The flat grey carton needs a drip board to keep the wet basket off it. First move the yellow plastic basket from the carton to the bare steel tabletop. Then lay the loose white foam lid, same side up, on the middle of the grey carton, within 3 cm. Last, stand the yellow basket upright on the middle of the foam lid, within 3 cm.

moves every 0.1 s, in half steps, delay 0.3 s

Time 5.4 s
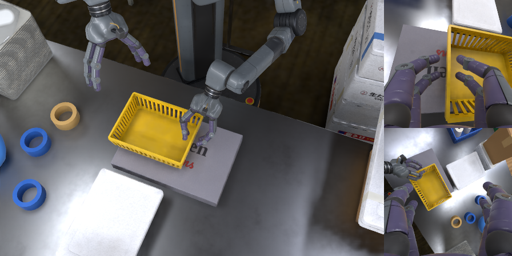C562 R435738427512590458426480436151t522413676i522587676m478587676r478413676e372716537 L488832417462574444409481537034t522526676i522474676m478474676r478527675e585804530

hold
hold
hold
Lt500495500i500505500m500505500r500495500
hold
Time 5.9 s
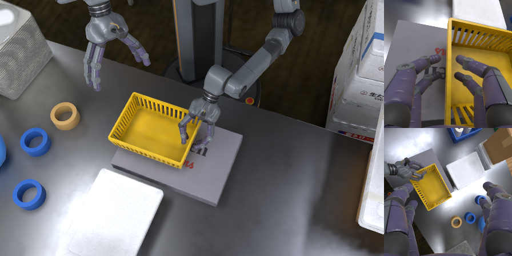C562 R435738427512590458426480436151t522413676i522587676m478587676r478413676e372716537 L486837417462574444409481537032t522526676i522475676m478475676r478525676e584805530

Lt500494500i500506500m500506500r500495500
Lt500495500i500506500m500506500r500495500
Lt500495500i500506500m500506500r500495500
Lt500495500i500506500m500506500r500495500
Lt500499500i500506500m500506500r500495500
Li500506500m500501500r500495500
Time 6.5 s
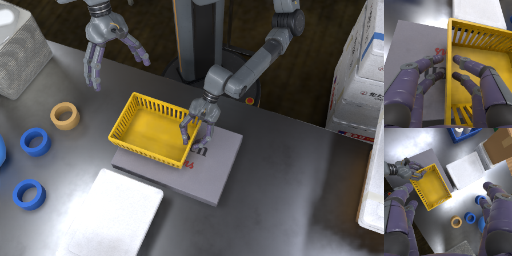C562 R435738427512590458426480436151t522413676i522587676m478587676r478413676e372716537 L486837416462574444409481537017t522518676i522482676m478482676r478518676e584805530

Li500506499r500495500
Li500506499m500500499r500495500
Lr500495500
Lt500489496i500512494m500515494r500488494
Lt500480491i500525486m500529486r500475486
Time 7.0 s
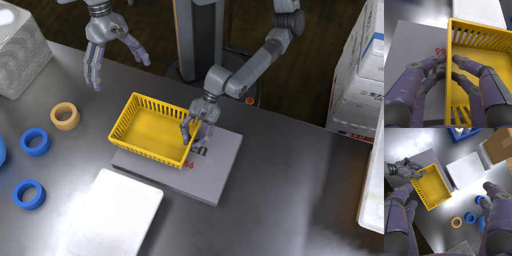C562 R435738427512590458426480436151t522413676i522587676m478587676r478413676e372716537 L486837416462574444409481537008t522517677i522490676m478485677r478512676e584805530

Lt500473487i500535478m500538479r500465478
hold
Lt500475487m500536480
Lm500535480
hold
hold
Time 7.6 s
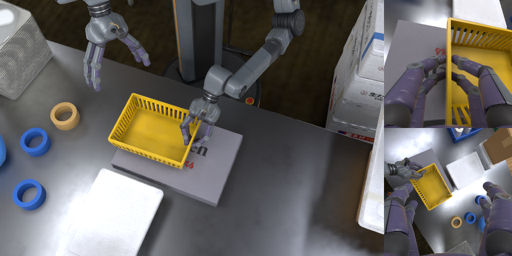C562 R435738427512590458426480436151t522413676i522587676m478587676r478413676e372716537 L486837416462574444409481537003t522514676i522493675m478488675r478509675e584805530

L500486500
L500472500
L501460502
L501456502
L500462500503500501500
L500472500e494498494
L500486500501500502500
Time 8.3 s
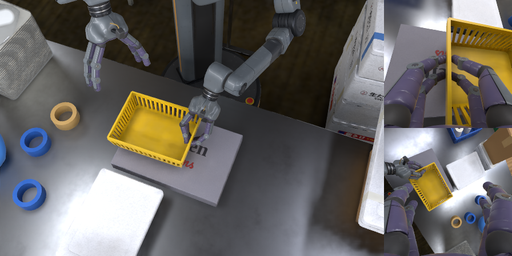C562 R435738427512590458426480436151t522413676i522587676m478587676r478413676e372716537 L486832416462574444409481537003t522514676i522493675m478488675r478509675e584804529

hold
L500498500
hold
L504498500501498502500
L520498491501494502500
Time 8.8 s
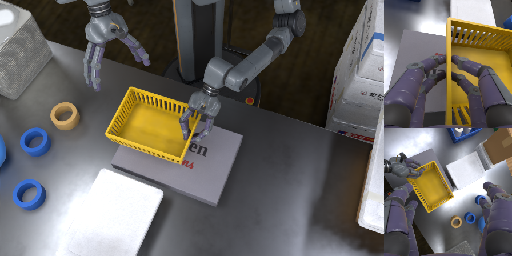C562 R435738427512590458426480436151t522413676i522587676m478587676r478413676e372716537 L486826416462574445409481536003t522514676i522493675m478488675r478509675e584803527

L540500481500488500500
L565500468500482500500e537482489
L582500459501476502500e544478490
L591498454501474502500e536482495
L593500453501474502500e542474489
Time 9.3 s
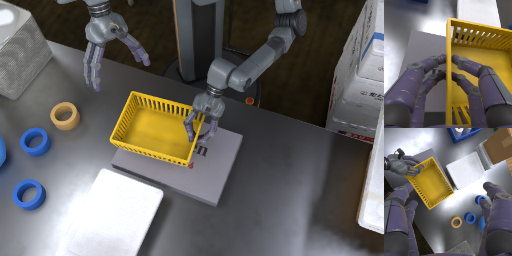C562 R435738427512590458426480436151t522413676i522587676m478587676r478413676e372716537 L492826414466574442407481530003t522514676i522493675m478488675r478509675e585802527

L592498451500472500500e539474488
L592498451500472500500e536472487
L593500453500472500500e537468485
L593498453498472501500e536464483
L593500453500472500500e532464483
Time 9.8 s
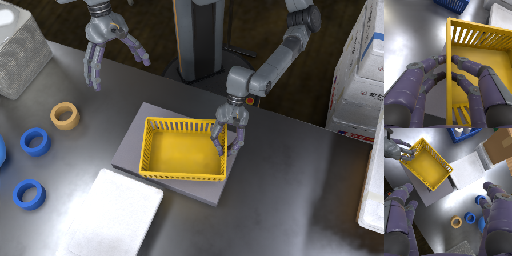C562 R435738427512590458426480436151t522413676i522587676m478587676r478413676e372716537 L518826400482575436402481505003t522514676i522493675m478488675r478509675e597796524

L595498452500474500500e528460481
L593498453501474502500e527456479
L592498451501472502500e525450475
L592500451498472501500e516456475
L593500453498474501500m500534481r500465478e512456476
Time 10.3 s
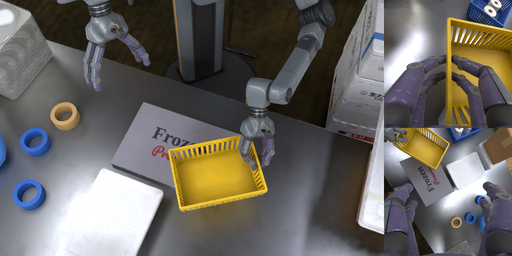C562 R435738427512590458426480436151t522413676i522587676m478587676r478413676e372716537 L545826387499574433404481480003t522514676i522493675m478488675r478509675e606786519

L588510456500474500500e505454475
L581520457500476500500e495462473
L564546466500482500500e488476477
L547566477498486501500e483486482
L529576487498490501500e478492484
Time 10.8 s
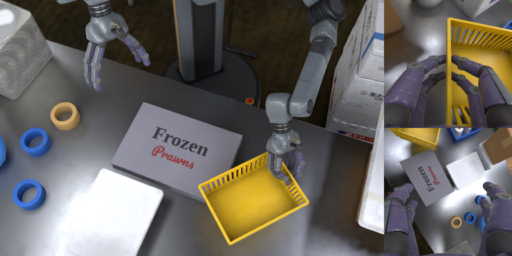C562 R435738427512590458426480436151t522413676i522587676m478587676r478413676e372716537 L571828374516575435412481456003t522514676i522493675m478487675r478509675e610773512

L520574491498494501500e476498485
L509560495e477508492
L502540499e485512497
L496520502e493510499
L499506503
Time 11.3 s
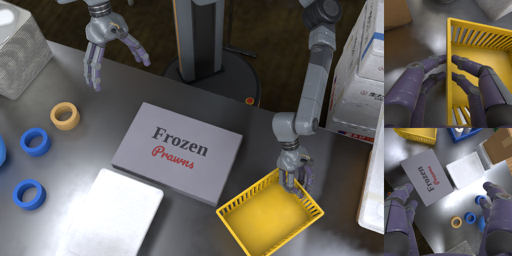C562 R435738427512590458426480436151t522413676i522587676m478587676r478413676e372716537 L583846369524574438418481446003t522514675i522493675m478487675r478509675e604768506

hold
hold
R504514486503504489500t500504500i500496500m500496500r500504500 Lt500481491i500526486m500526487r500472484
R507530471506510477500t500512500i500488500m500488500r500512500 Lt500493497i500509496m500509496r500490495
R512546455510514463500 Lt500501500i500499500m500499500r500501500
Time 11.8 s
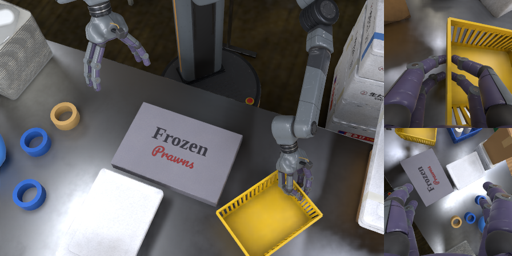C562 R435738427512590458426480436151t522413676i522587676m478587676r478413676e372716537 L582850368523574437418481447003t522514675i522493675m478487675r478509675e602770506

R516558444511518453500t500509500i500489500m500489500r500511500 Lt500502500i500498500m500498500r500502500
R517566439512524450500t500506500i500489500m500489500r500511500 Lt500503500i500497500m500497500r500503500
R518568441511528449500t500505500i500489500m500489500r500511500 Lt500503500i500496500m500497500r500503500
R519566442511530449500t500506500i500489500m500489500r500511500 Lt500512500i500482500m500488500r500515500
R518566445512532450500t500507500i500489500m500489500r500511500 L501498502t500518500i500477500m500482500r500521500
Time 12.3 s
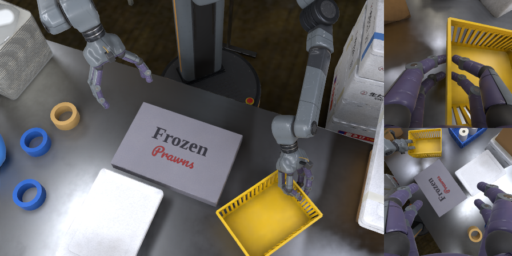C562 R439750416534587463416510446127t522426676i522573676m478573676r478427676e372718533 L582850369523574437418481447008t522517676i522490675m478485676r478512676e602770506

R519566447513534452500t500508500i500489500m500489500r500511500 L500486504t500513500i500481501r500518500
R520566449512536455500t500508500i500489500m500489500r500511500 L500470509
R518564449513540457500t500509500i500489500m500489500r500511500 L501454515
R519564451514542459500t500509500i500489500m500489500r500511500 L501444520
R520564453515542460500t500509500i500488500m500488500r500512500 L500438521
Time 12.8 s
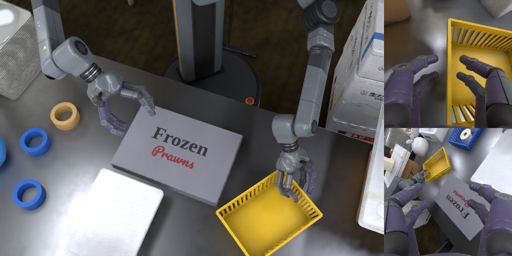C562 R446768400559570460420555476099t522437676i522555676m478555676r478445676e371722527 L582848369523574437418480447048t522535676i522468676m478467676r478532676e603770507

R521564455515544460500t500509500i500488500m500488500r500512500 L499440519
R521562455516546462500t500511500i500495500m500495500r500505500 L500454513
R521562455516546467500t500512500i500495500m500495500r500505500 L500468509
R524562456517548468500t500512500 L500482504
R525562457518550470500t500505499i500488498m500488498r500512498 L501494502
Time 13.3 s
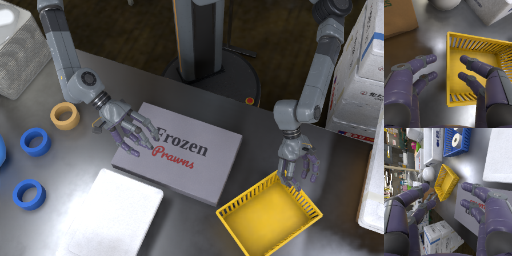C562 R451785386565553446446582516067t522452676i522538676m478538676r478462676e372727520 L582833375523574437418480447050t522535676i522466676m478466676r478534676e613766510

R525560457520550474500t500503500i500499500m500499500r500501500
R525560457519552476500
R524558460519552481500
R525554462518552488500t500501500i500502500m500502500r500498500
R527560465522554495500
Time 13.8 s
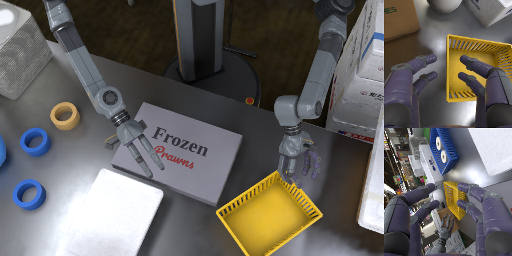C562 R457802373550549429485586549048t522464676i522531676m478531676r478469676e374732509 L582830375523574437418480447050t522535676i522466676m478466676r478534676e615764511

R528558463523556501500
R527556461525554509500
R527550456527552517500e575536394
R525542457527550522500e591530390
R523536458525546525500
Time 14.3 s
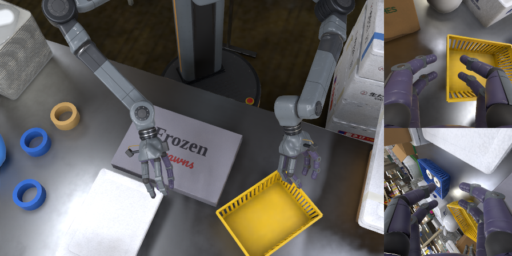C562 R462819362516561423520575563050t522465676i522534676m478534676r478466676e382738489 L582830376523574437418480447050t522535676i522466676m478466676r478534676e615764511

R521528466521536523500
R516516475515526515500
R508508489509516509500
hold
hold
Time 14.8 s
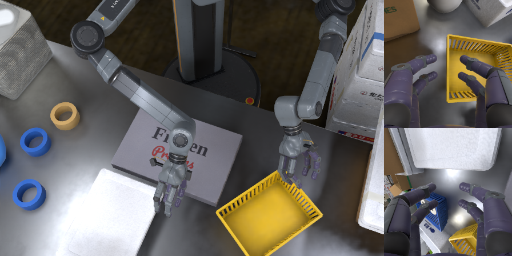C562 R466831351475576440533565568050t522465676i522535676m478534676r478465676e406746463 L582830375523574437418480447050t522535676i522466676m478466676r478534676e615764511

hold
hold
hold
R494516494
R489532488
R484544486
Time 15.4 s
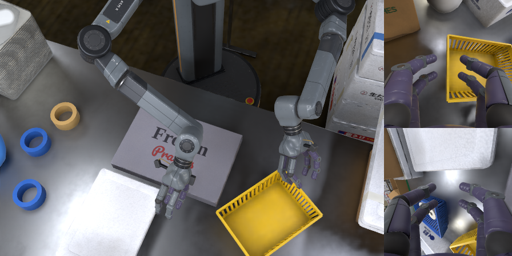C562 R467832351471577443535564568050t522465676i522535676m478534676r478465676e411748459 L582830375523574437418480447050t522535676i522466676m478466676r478534676e615764511

R479544486
R471530497498500501500
R466512509
R464500517
R466498521
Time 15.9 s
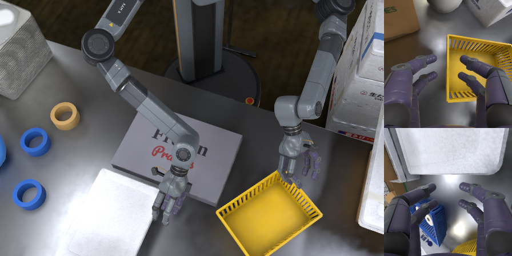C562 R462841348470577443535564568050t522465676i522535676m478534676r478465676e413751459 L582830375523574437418480447050t522535676i522466676m478466676r478534676e615764511

R467500522
R467502522
R465500523
R464500521
R464500521
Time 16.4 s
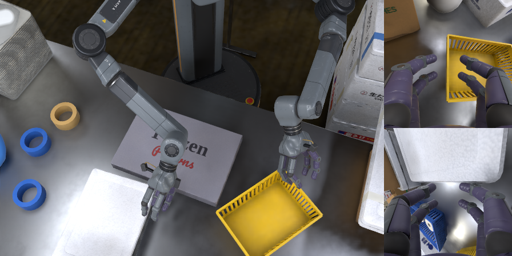C562 R453842353470576443535565568050t522465676i522535676m478534676r478465676e406750464 L582830375523574437418480447050t522535676i522466676m478466676r478534676e615764511

R467500522
R467500520
R473500517
R485500510
hold
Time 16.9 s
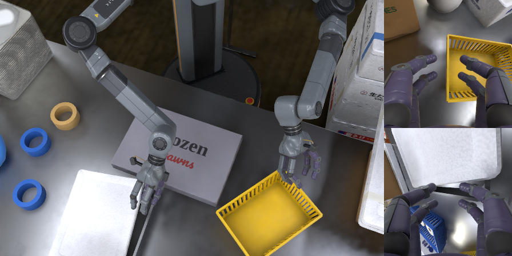C562 R443842359470576443535565568050t522465676i522535676m478534676r478465676e398747470 L582830375523574437418480447050t522535676i522466676m478466676r478534676e615764511

R498500501500500500500
hold
R500496500
R505478502
R507460505
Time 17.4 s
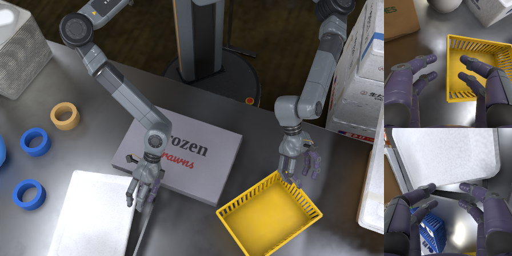C562 R440842360471576443535565568050t522465676i522535676m478534676r478465676e395746473 L582830375523574437418480447050t522535676i522466676m478466676r478534676e615764511

R498442522496502500500
R479432538488502502500
R456436548475504504500
R435450557465504507500
R425468563464502508500
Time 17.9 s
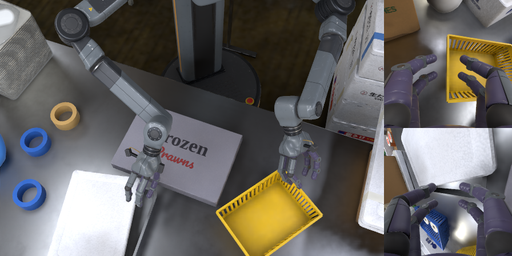C562 R440832363470575441535567566050t522465676i522535676m478534676r478465676e392744475 L582830375523574437418480447050t522535676i522466676m478466676r478534676e615764511

R421482565464498508500
R419500565466494509500
R418516564472488508500e472472571
R420532563480484509500e477476564
R423546559487480509500
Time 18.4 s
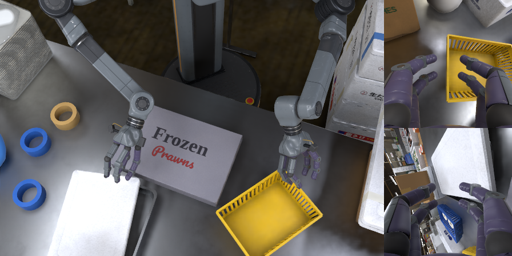C562 R420821379465551421531586541050t522465676i522535676m478535676r478465676e379736496 L582830375523574437418480447050t522535676i522466676m478466676r478534676e615764511

R428556556494478510500
R430566555501478511500
R438568549507478510500
R445568541511480508500
R457554530510484506500
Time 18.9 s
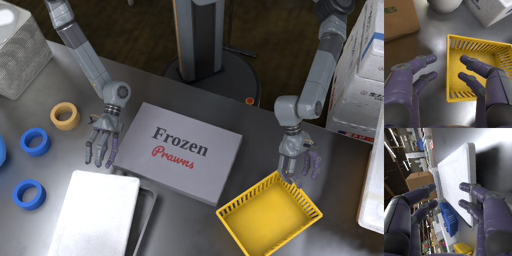C562 R400831395476536410517593533050t522465676i522535676m478535676r478465676e373729511 L582830376523574437418480447050t522535676i522466676m478466676r478534676e615764511

R472538519508488502500
R487520509
hold
hold
hold
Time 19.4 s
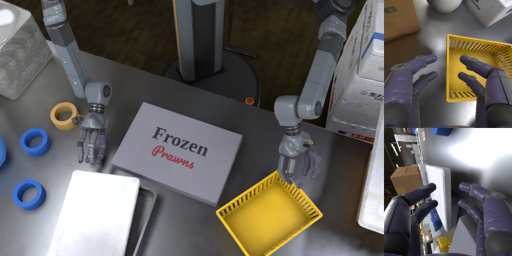C562 R388846403487542410506591541050t522465676i522535676m478535676r478465676e373727512 L582830375523574437418480447050t522535676i522466676m478466676r478534676e615764511

hold
hold
R502498499
hold
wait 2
R499504485501500502500t500503499i500496499m500496499r500504499
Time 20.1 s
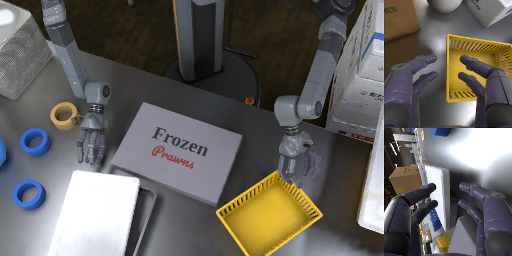C562 R388846403487542410507591541050t522465676i522535676m478535676r478465676e373727512 L582830375523574437418480447050t522535676i522466676m478466676r478534676e615764511

R497506470t500507498i500491498m500491498r500509498
R497508461t500502499i500497499m500497499r500503499
R494510458t500499501i500502501m500502501r500498501
R494508458
R493506461
